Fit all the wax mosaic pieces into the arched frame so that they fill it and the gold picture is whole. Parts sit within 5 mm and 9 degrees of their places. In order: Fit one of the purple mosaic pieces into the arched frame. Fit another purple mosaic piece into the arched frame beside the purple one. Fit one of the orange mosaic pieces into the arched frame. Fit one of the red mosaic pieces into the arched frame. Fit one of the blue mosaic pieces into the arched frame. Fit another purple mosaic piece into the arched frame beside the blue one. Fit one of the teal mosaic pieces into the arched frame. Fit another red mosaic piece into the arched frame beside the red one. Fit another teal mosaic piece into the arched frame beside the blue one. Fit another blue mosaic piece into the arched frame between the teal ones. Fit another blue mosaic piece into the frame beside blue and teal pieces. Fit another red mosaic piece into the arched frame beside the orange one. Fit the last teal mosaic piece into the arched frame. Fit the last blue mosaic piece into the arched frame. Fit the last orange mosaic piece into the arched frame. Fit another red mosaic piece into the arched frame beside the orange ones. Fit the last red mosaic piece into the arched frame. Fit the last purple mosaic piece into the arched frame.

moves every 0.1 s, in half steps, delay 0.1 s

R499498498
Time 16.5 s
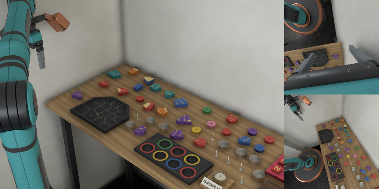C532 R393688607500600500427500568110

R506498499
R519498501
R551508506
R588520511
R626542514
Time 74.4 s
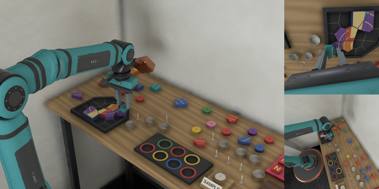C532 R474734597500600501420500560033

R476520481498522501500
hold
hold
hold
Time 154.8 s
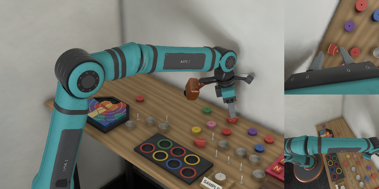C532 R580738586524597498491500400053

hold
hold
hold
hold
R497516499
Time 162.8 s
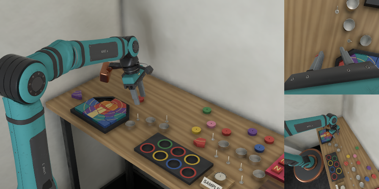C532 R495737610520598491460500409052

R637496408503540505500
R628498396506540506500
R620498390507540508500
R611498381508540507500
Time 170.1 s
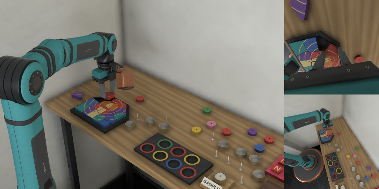C532 R459737625500600500571500570041

R501498497
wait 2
R501506497
R500514496
R500516496
R499512494
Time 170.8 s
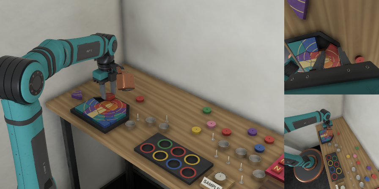C532 R459739624500600500571500570041

R500508496
R500508496
R501508497
R499504498500498500510
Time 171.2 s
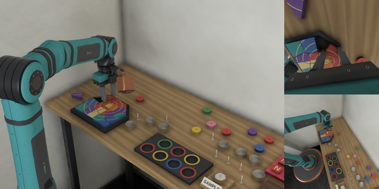C532 R459741624500600500571500570041

R499500498502498499505
hold
hold
hold
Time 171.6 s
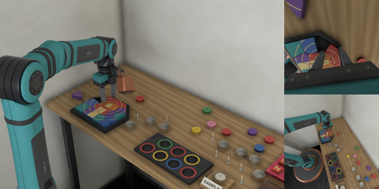C532 R459742624500600500571500571046

hold
R499480498
R497466499500502500506
R490464503501506502500
R475478509504514503500
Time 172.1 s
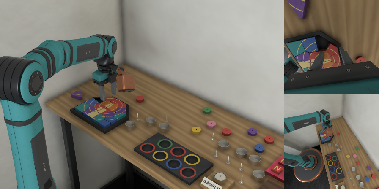C532 R459739624500600500571500570052

R444492523508528507500
R414496538512544509500
R385496548515558510500
R373496555515566510500
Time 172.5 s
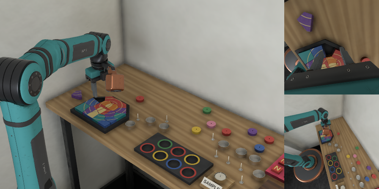C532 R449737628497600505582499557052

R371498556513566507500
R381498553509560504500
R406502542506546503500
R437504527504532503500
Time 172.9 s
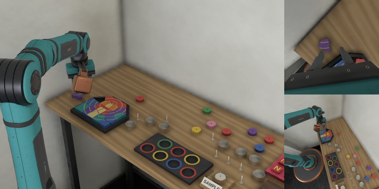C532 R429737637498599513597499524052

R468502513
R486500503
hold
hold
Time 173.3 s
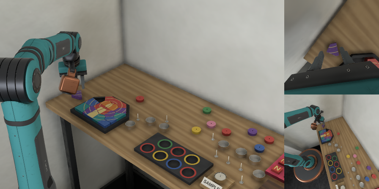C532 R423738640498599514599500514052

hold
R501516497500498500500
R501532497
R501538497500498500500
R501530497
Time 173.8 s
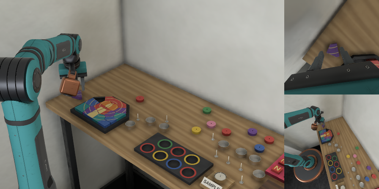C532 R423741640498599514599500514052

R501516497
hold
hold
hold
